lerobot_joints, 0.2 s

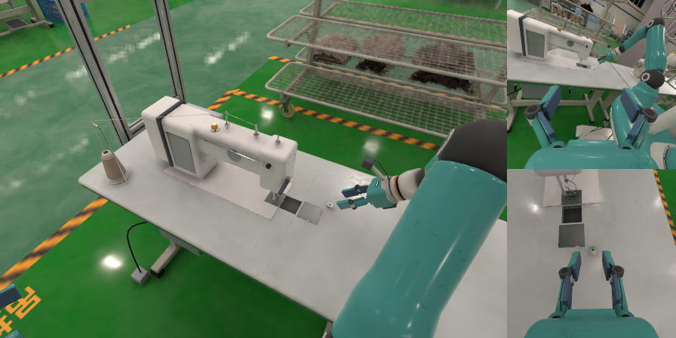R joints 86 22 103 54 57 42, 251 -603 740, 69 15 -71, 21 -98 0, 37. L joints 9 28 107 60 81 65, 447 65 939, -10 -99 -13, -94 5 33, 96. Torso joints 378. Camera 115 -61 1357, 47 -52 -71, -74 -67 0
{"right_j1.pos": 85.7, "right_j2.pos": 22.2, "right_j3.pos": 103.4, "right_j4.pos": 53.9, "right_j5.pos": 57.1, "right_j6.pos": 42.3, "right_grip.pos": 39, "left_j1.pos": 9.3, "left_j2.pos": 28.1, "left_j3.pos": 106.8, "left_j4.pos": 59.8, "left_j5.pos": 81.0, "left_j6.pos": 65.3, "left_grip.pos": 100, "t1.pos": 378.0}

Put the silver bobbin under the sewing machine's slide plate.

{"right_j1.pos": 86.9, "right_j2.pos": 23.9, "right_j3.pos": 101.1, "right_j4.pos": 53.6, "right_j5.pos": 59.8, "right_j6.pos": 40.8, "right_grip.pos": 39, "left_j1.pos": 9.3, "left_j2.pos": 28.1, "left_j3.pos": 106.9, "left_j4.pos": 59.8, "left_j5.pos": 81.0, "left_j6.pos": 65.2, "left_grip.pos": 100, "t1.pos": 378.1}
